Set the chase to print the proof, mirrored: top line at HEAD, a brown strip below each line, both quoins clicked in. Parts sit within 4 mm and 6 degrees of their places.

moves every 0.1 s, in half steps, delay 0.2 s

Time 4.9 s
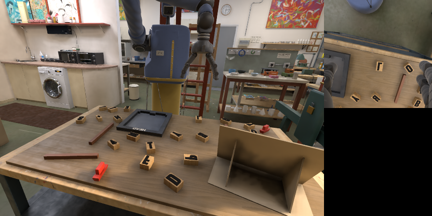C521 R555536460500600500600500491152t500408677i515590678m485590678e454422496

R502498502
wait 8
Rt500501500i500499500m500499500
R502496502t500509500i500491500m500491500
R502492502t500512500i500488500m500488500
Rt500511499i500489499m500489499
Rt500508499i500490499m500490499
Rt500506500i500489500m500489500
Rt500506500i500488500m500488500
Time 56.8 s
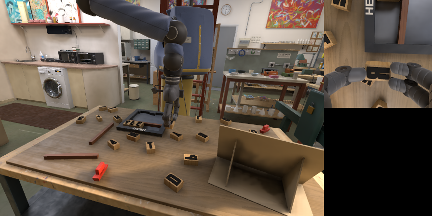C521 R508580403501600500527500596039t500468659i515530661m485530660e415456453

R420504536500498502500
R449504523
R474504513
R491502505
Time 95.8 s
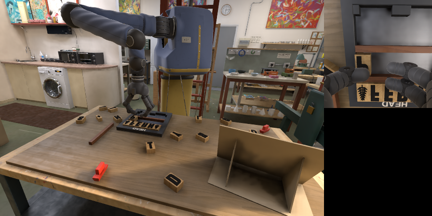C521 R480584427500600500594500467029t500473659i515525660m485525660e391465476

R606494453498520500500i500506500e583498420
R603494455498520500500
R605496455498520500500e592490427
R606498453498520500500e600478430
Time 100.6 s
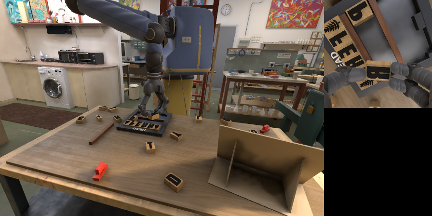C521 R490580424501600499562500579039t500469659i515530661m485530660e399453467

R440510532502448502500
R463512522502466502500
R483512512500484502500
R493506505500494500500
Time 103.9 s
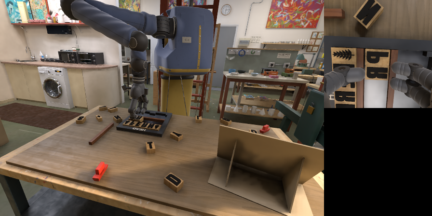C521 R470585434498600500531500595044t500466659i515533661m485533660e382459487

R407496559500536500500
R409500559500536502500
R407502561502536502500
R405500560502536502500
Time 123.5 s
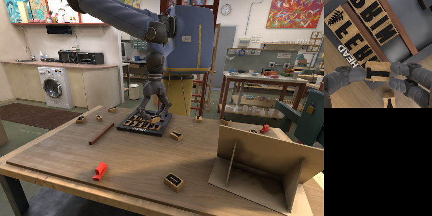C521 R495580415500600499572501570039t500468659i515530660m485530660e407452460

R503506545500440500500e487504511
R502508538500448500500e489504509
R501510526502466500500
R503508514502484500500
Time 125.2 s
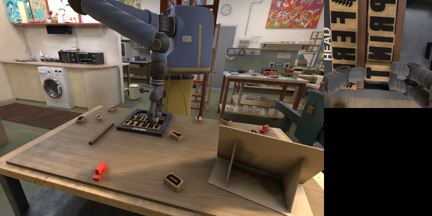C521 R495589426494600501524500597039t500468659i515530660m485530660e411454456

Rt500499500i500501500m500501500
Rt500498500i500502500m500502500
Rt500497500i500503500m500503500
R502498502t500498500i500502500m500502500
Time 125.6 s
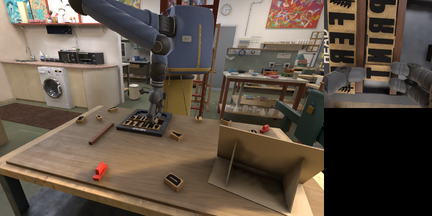C521 R495589426493600501524501597040t500468659i515530660m485530660e411454456

hold
hold
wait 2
R500486504
R492476503500500498500
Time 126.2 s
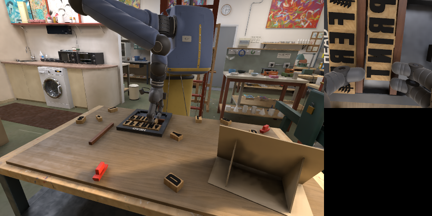C521 R495590426493600501524501597044t500466659i515532660m485532660e411454456

R464474502499496492500
R431478505497492488500t500498500i500502500m500502500
R407484506499490490500
R395488505500490496500i500501500
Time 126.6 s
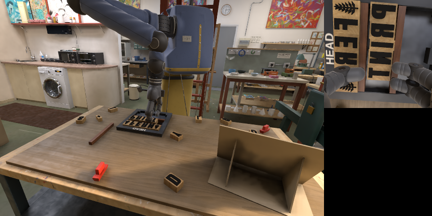C521 R489585426497600500522500597044t500466659i515533660m485533660e399454467

R391492503500488500500
R391496503500488500500
R393496503500488500500
R391498503500488502500
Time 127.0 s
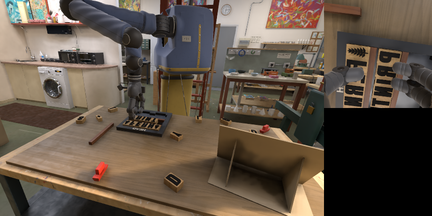C521 R465584426500600500514500599048t500464659i515534660m485534660e382458487

R389498504498490502500
R391500505498490502500
R391500505500488502500
R391502503500488502500
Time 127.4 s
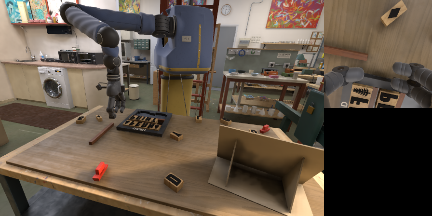C521 R441584427501600500505500600048t500464659i515534660m485534660e371464506

R391502503500488502500e475530562
R393502503500488502500
R403504504500490502500
R419506504500492502500
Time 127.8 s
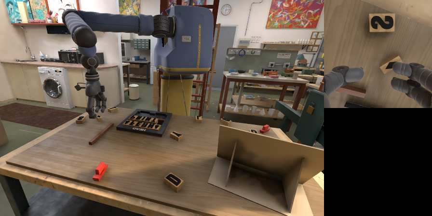C521 R416585427501600500495500600048t500464659i515534660m485534660e366469520

R447508503
R474506501498498502500
R492502501
R500498502500500502500
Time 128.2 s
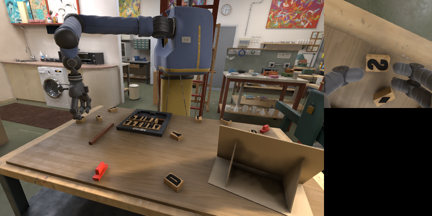C521 R400587427501600500490500600048t500464659i515534660m485534660e364471525

hold
hold
R502502502
R502508502500502500500
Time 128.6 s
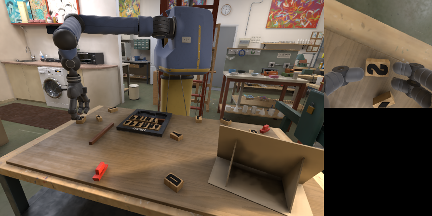C521 R400588427500600500490500599048t500464659i515534660m485534660e364471525

R502510502
R502508502t500503500i500496500m500496500
R502504502t500504500i500495500m500495500
R502502502i500495500m500495500
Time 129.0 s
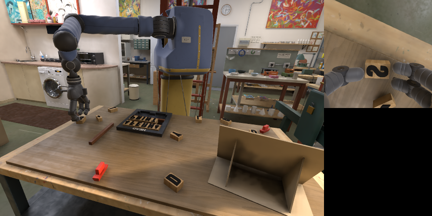C521 R400590427500600500491500600047t500464659i515534660m485534660e364471524

Rt500506499i500495500m500495500
Rt500504498i500498499m500498499
R502496502t500508497i500495498m500495498
Rt500512495i500491496m500492496
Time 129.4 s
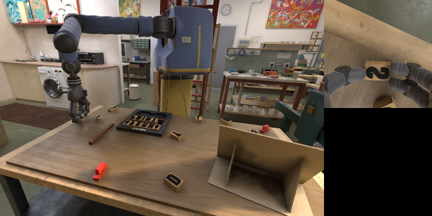C521 R400591427500600500491500600039t500468659i515529661m485530661e364471524

Rt500512495m500491496
Rt500513494i500490496m500490496
hold
hold
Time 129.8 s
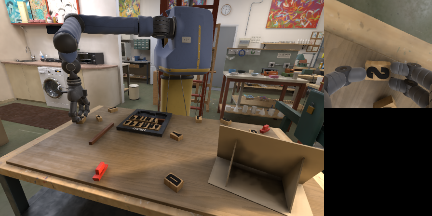C521 R400591427500600500491500600039t500468659i515530660m485530660e364471524

R504478502
R512460503
R542454502500504500500
R576456500500508500500
R605466497500510502500
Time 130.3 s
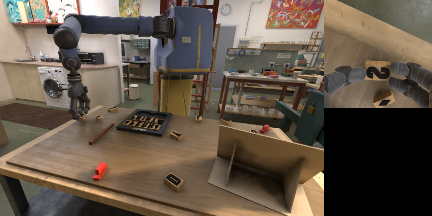C521 R403585427500600500492500600039t500468659i515530660m485530660e364470524

R619478496500510500500
R623488499502510500500
R623492499500512500500
R623492499500512498500
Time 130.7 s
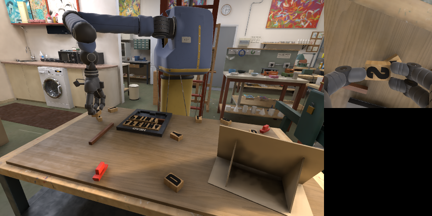C521 R428580426499600500500500600039t500468659i515530660m485530660e369467512

R623494501500512498500
R625494499500512498500e554452411
R625496499500512498500e562450406
R637494496500512498500e573456397
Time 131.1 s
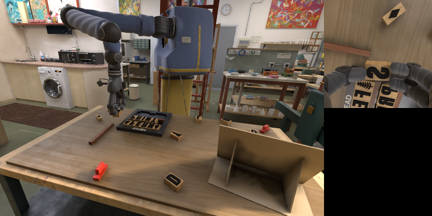C521 R453580426499600500509500600039t500468659i515530660m485530660e377464495

R631496498500512500500e570478407
R623500499500512498500e569488417
R619502500500510498500
R607506499500510498500
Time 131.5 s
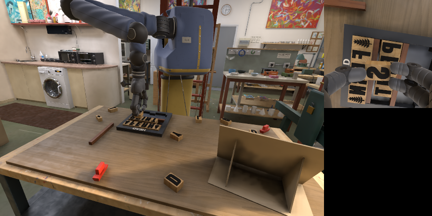C521 R482579424499600500518500598039t500468659i515530660m485530660e394456472

R593508500500508498500
R562512501500506498500
R532510501e522504482
R510504503
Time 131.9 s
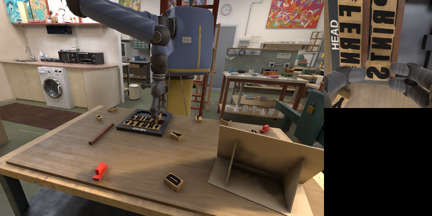C521 R502582424499600500525500597039t500468659i515530660m485530660e408457458

hold
hold
hold
R504500502
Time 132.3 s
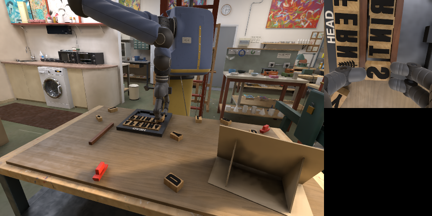C521 R503583424500600500525500597039t500468659i515530660m485530660e410456457

R502504502500500502500
R500508504
R500510504
R498506504
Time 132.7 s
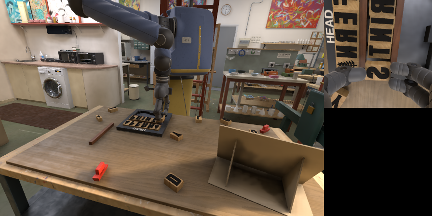C521 R503584424499600500525500597039t500468659i515530660m485530660e410457457

R496502504
R498504504
R502508502500500502500
R504510502501500506500
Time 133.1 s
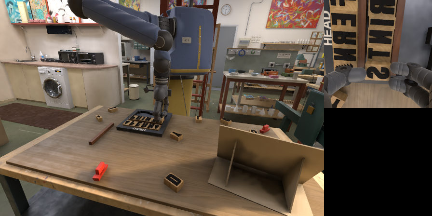C521 R502586424499600500525500597039t500468659i515530660m485530660e410458457

R504510502501500506500
R504508500499500506500
R502504502500500504500t500510496i500492497m500493497
R502500502t500503499i500497499m500497499
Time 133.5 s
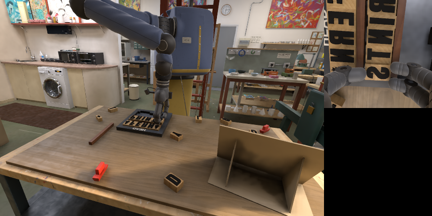C521 R503589424495600501525500597039t500468659i515530660m485530660e414459454

Rt500499500i500501500m500501500
Rt500498500i500502500m500502500
R502498504t500497500i500503500m500503500
hold
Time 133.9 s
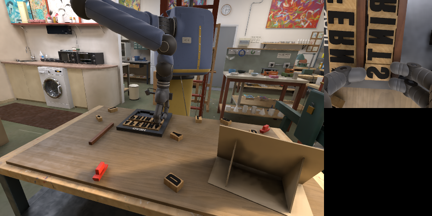C521 R503589424495600501525500597040t500468659i515530660m485530660e414459453

hold
Rt500500499
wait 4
R500482502500502500500
R494470499500506500500
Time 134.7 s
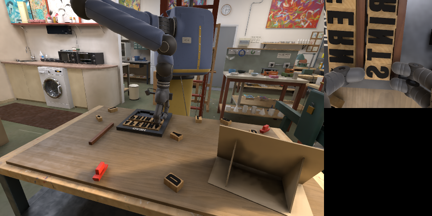C521 R503590424495600501525500597044t500466659i515533661m485533660e414459453

R469472493498524496500
R439480484497542490500t500505500i500495500m500495500e425506563
R414486477497558492500t500513500i500487500m500488500e418506572
R402490474498566498500m500488500e433510563
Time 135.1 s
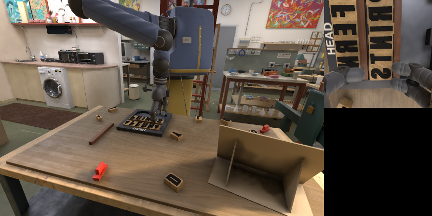C521 R496585422499600501541500591043t500467659i515532661m485532660e405458461

R402494472500570502500t500500499i500499499m500499499e442510556
R403496470500570502500t500501498i500498498m500498498e448512555
R403498470498570502500t500499500i500497500m500496500e454514554
R402498472498570502500t500502501m500496501e459514550
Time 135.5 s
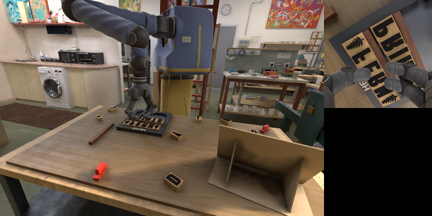C521 R474584415500600501582499558027t500475658i515523660m485524660e392460474

R400496473500570502500t500504501m500497501e465510543
R402502474500568502500t500503499i500498499m500498499
R414516475498560502500t500507497i500495497m500495497
R426526480498552502500t500500499i500498499m500498499
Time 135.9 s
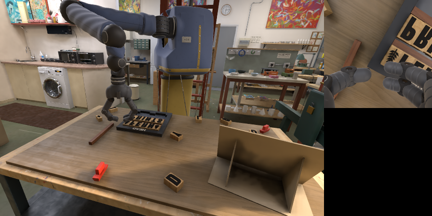C521 R451584408501600500600499507019t500478658i515519660m485519660e384462485

R451522487500534502500t500503499i500496499m500496499
R477514494500518502500t500499502i500502502m500502502
R494504497
hold
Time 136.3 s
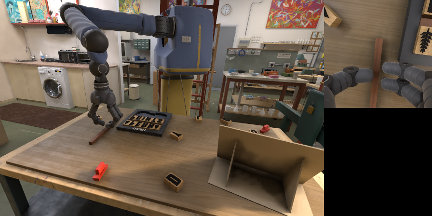C521 R439590405500600501598500479012t500481657i515516659m485516659e382465488

hold
R504502504
R504508504498500500500
R504510504
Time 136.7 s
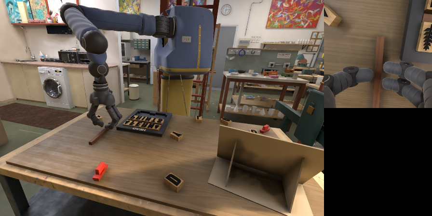C521 R439590405500600500598500479016t500480658i515518660m485518660e382465488

R502508502t500505500i500496500m500496500
R502504502i500495500m500495500
R502500502t500505500i500495500m500495500
R502498502t500504500i500495500m500495500
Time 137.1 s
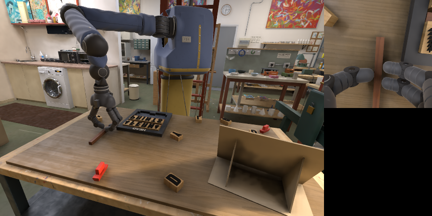C521 R439593405500600500598500479009t500484658i515515660m485516660e382466488

Rt500500499i500499499m500499499
Rt500502498i500497498m500497498
R502498502t500505496i500496497m500496497
Rt500503498i500498499m500498499
